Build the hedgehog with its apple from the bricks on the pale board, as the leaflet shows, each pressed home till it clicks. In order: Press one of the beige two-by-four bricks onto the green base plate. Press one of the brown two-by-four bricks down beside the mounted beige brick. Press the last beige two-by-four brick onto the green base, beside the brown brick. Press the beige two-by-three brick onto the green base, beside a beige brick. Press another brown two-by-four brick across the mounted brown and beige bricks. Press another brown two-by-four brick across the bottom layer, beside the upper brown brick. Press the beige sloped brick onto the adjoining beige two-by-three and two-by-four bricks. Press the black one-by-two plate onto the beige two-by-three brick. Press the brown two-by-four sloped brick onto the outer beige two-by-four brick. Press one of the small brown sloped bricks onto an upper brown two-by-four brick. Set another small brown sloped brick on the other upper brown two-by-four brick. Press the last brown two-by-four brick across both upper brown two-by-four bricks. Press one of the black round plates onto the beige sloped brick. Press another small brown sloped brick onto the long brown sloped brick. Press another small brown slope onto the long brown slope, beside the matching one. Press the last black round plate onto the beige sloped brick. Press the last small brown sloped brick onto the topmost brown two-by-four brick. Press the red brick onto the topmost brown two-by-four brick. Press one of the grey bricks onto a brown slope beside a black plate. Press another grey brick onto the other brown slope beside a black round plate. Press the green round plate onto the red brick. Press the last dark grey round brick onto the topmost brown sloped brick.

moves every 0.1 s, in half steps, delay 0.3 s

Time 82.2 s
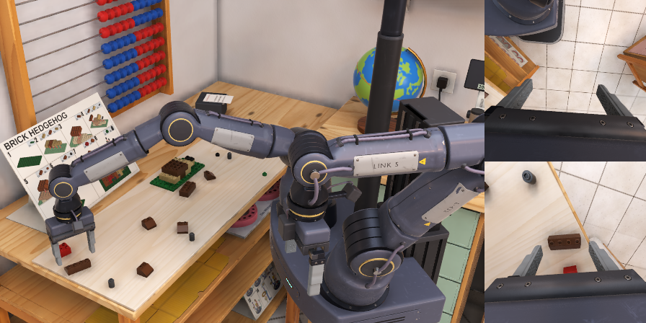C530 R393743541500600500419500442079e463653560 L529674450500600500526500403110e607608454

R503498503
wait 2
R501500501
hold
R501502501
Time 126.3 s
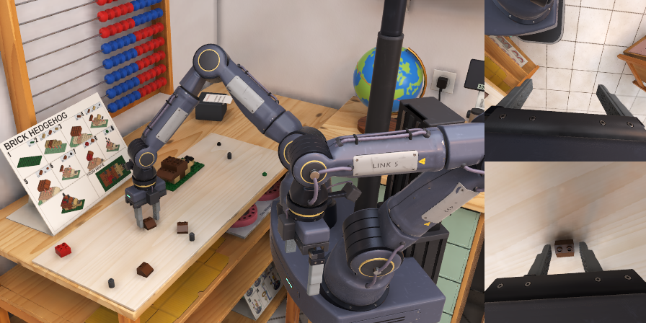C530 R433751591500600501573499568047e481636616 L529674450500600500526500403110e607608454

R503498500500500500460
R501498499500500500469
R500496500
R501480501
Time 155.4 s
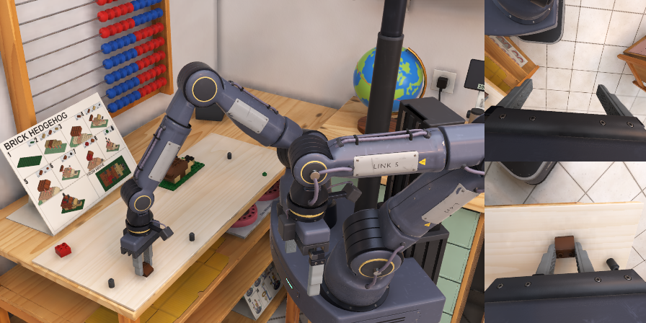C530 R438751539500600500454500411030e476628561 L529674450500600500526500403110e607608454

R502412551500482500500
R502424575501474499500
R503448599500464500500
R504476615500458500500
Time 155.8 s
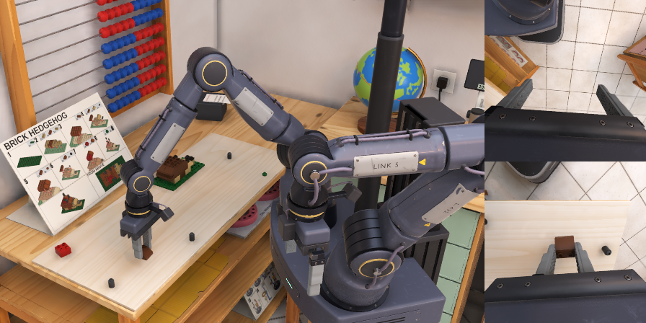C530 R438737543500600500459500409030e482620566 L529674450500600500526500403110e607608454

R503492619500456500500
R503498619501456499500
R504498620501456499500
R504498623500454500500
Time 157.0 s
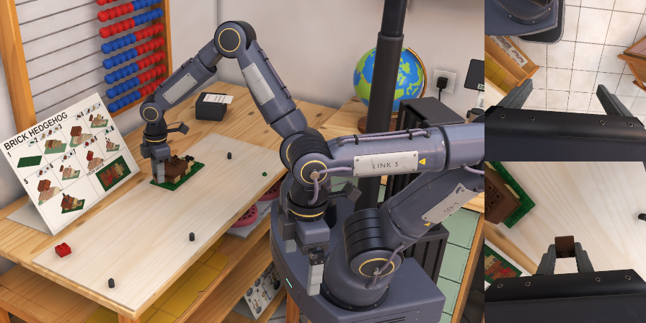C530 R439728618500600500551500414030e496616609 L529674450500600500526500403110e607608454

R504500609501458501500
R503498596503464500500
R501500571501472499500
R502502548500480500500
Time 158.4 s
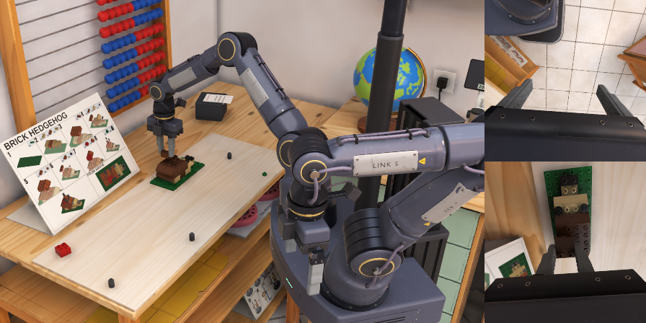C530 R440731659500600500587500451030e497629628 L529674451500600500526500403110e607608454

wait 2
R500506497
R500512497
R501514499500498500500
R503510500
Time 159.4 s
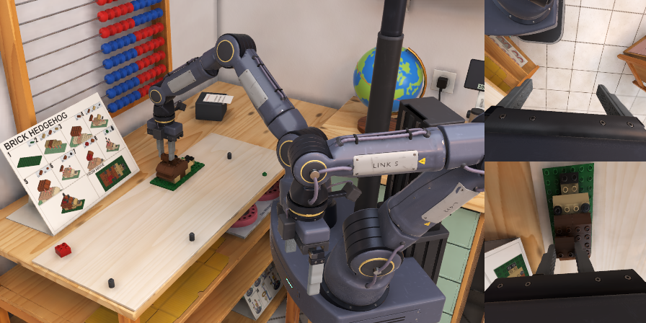C530 R440734659500600500588500452030e496631628 L529674451500600500526500403110e607608454

R501512499
R501518499
hold
hold
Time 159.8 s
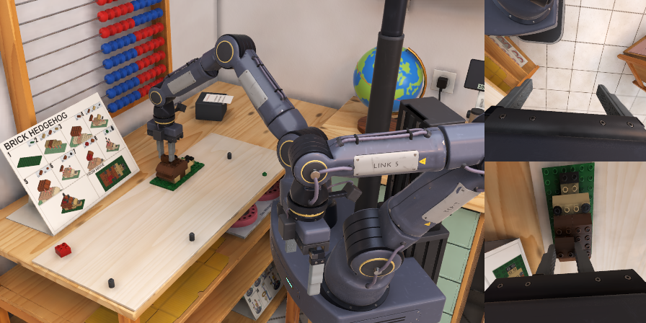C530 R440735659500600500588500452030e496631628 L529674450500600500526500403110e607608454

hold
R501506499
R501500499500500500510
R501498499
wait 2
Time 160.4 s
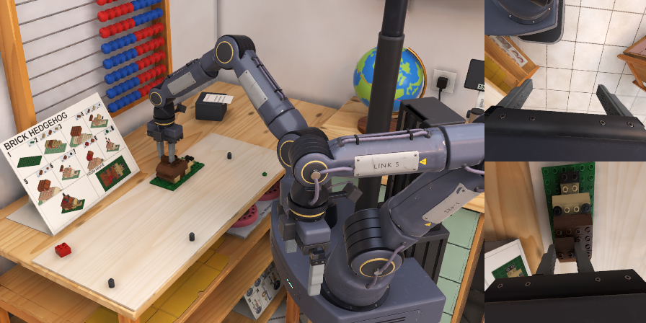C530 R439736659500600500588500452030e496632628 L529674450500600500526500403110e607608454

R503494500
R503480500
R500466497
R495460486499502501500
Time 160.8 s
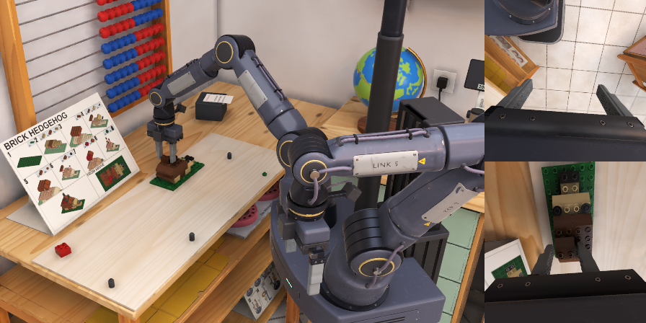C530 R439736658500600500588500452040e496631628 L529674451500600500526500403110e607608454

R487464471497504500507
R470478448497504500500
R455492424497506503500
R444500404496508504500e476500478
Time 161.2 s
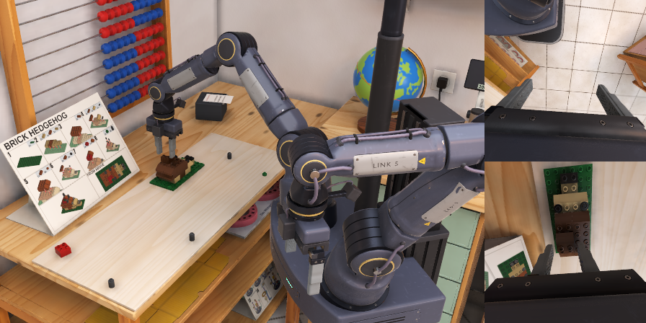C530 R439730657500600500587500451040e497629627 L529674451500600500526500403110e607608454

R439500392494510503500
R435498385493510504500
R436498389496510504500
R434496387494510506500
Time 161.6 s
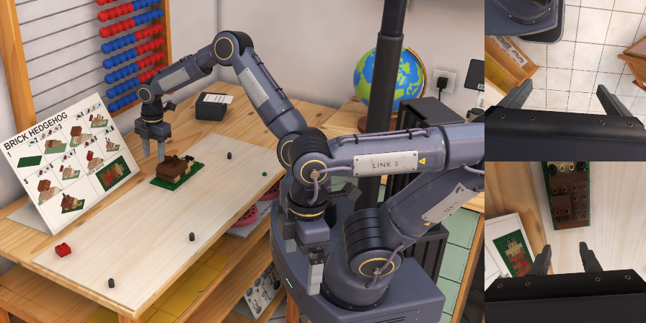C530 R430727642498600497585500447047e494627622 L529674450500600500526500403110e607608454

R434498387494510506500
R436498389494510506500
R436498387494510506500
R436498389496510504500
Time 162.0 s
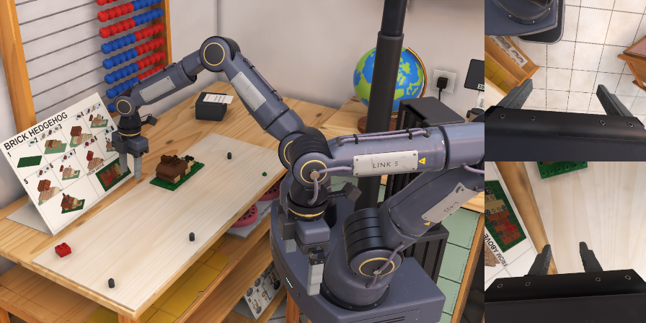C530 R415727618495600493581500441047e485629614 L529674450500600500526500403110e607608454

R434498387496510504500
R435498391494510506500
R436500392494508506500
R439510395494508506500
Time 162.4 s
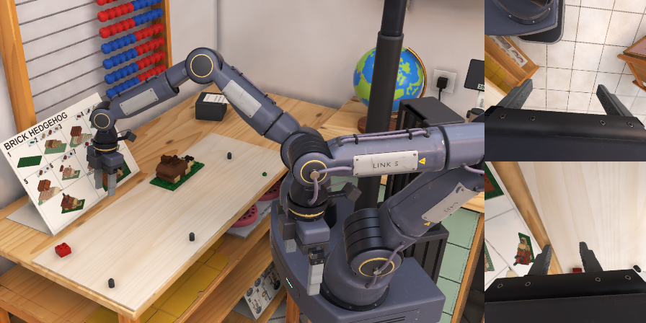C530 R400727593491599490576500435047e476634603 L529674450500600500526500403110e607608454

R446526405494508506500
R457550425497508506500
R473564454
R486556477499502501500
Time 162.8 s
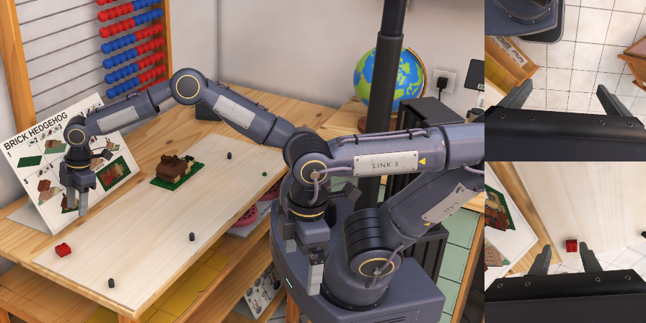C530 R386728570488598487571500430047e466644590 L529674450500600500526500403110e607608454

R494536494
R501516501
R503504503
hold
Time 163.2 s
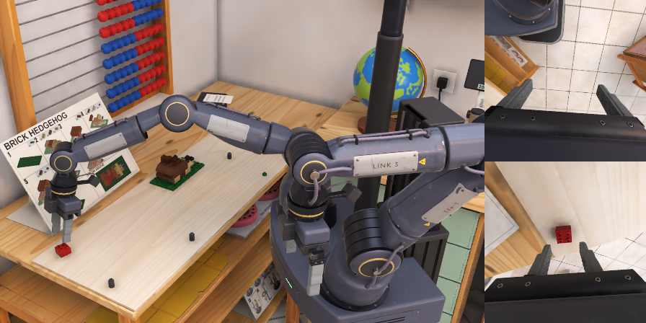C530 R379740558486598486568500427047e460657581 L529674450500600500526500403110e607608454

hold
hold
hold
hold
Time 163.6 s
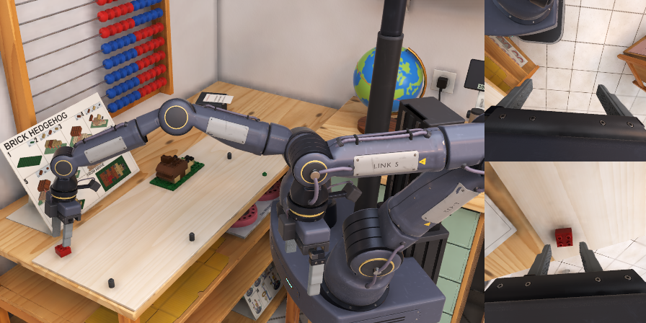C530 R379743558485598486568500427047e460659581 L529674450500600500526500403110e607608454

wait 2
R501514501499498501500
R501528501500496503500
R503532500500496500500
R501528499
R501520501
R501512501501500501460
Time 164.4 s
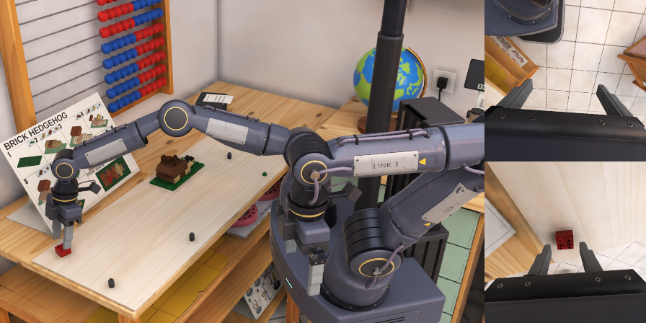C530 R379746558485598485569500428047e460660581 L529674450500600500526500403110e607608454

R501504501501500501460
R503500500500500500460
hold
R503498500500500500468
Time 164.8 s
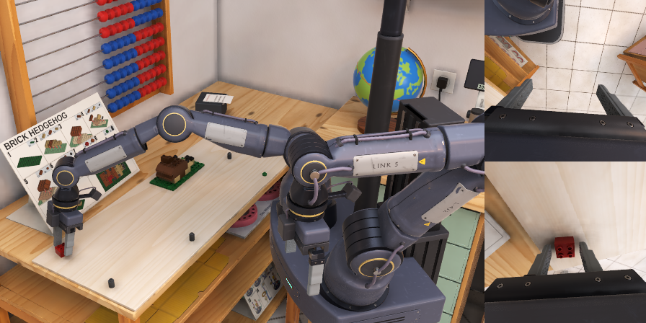C530 R379751558485598486570500428047e459664581 L529674450500600500526500403110e607608454

hold
R500494500
R501480501
R504460502
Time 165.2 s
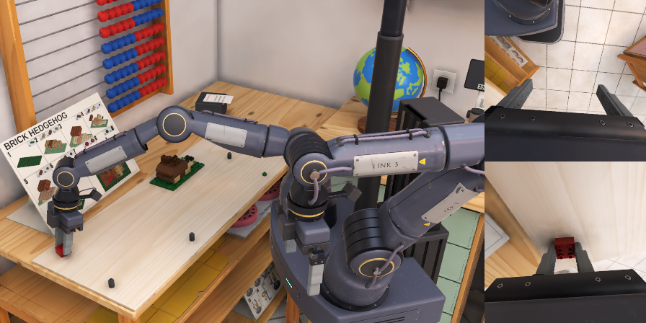C530 R379751558485598486570500429030e459664581 L529674450500600500526500403110e607608454

R511432512500504500500
R519410526500510500500
R537404550500520500500
R555408575500528500500
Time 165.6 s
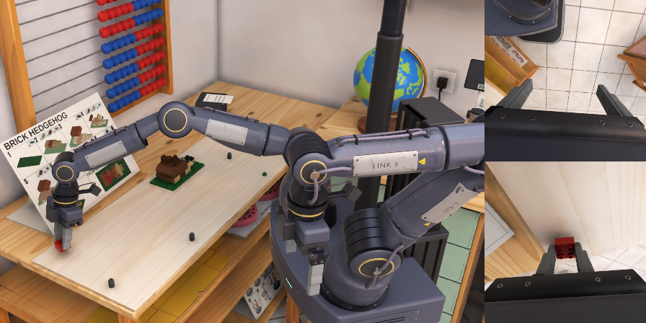C530 R379745558485598486570500428030e460661581 L529674450500600500526500403110e607608454

R567438594499534499500
R574468607499538499500
R577490607499540499500
R576496609500542500500
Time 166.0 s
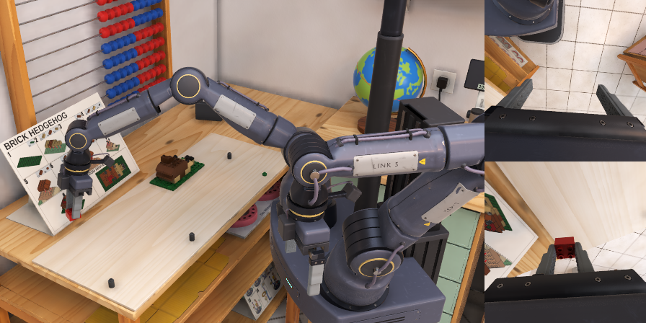C530 R388726571482598489557501418030e468640589 L529674450500600500526500403110e607608454

R578498608501542499500
R577498607500540497500
R578498608499540499500
R577500607500540500500
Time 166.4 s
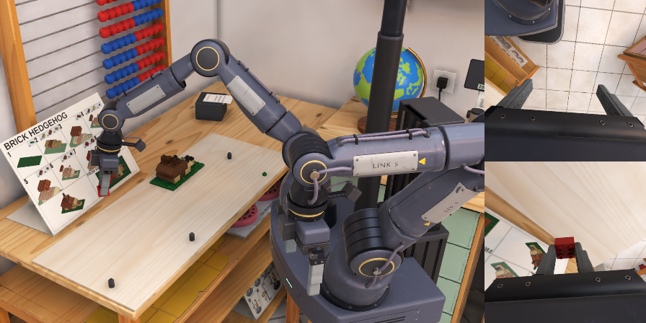C530 R404724594479598494529500404030e481625599 L529674450500600500526500403110e607608454

R578500608500540500500
R578498608500540500500
R579498609500540500500
R578498605501540499500
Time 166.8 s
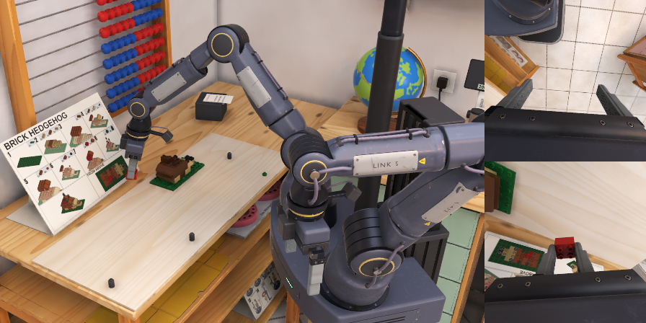C530 R421724618479598500499500400030e492618606 L529674450500600500526500403110e607608454

R572498599501538499500
R567498591500534500500
R552500572500528500500
R537502550501520499500
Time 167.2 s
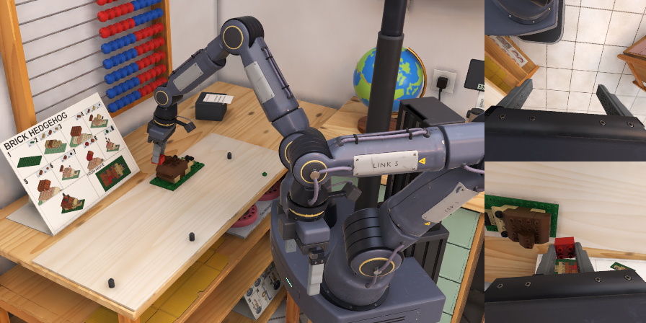C530 R437724641480598506469500405030e501614612 L529674450500600500526500403110e607608454

R519510523
R508518509
R503514500
hold
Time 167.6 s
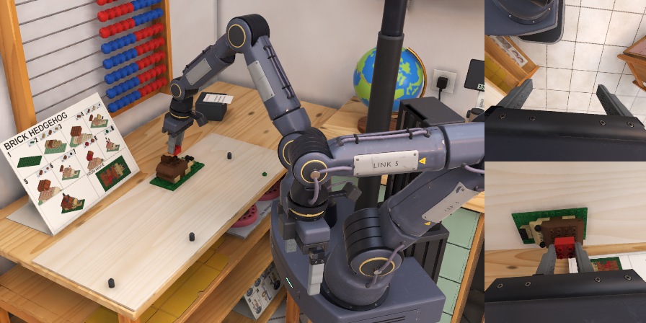C530 R447724655482598510452500412030e504614615 L529674451500600500526500403110e607608454

hold
hold
hold
hold
R499498499
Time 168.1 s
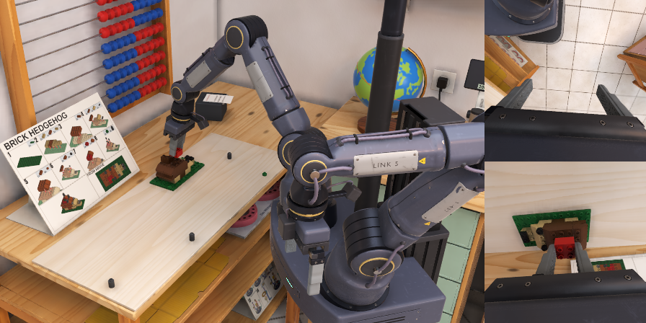C530 R448727656482598510452500412030e503615616 L529674451500600500526500403110e607608454

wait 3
R503514500499502501500
R503528500
R501528499
R501520499
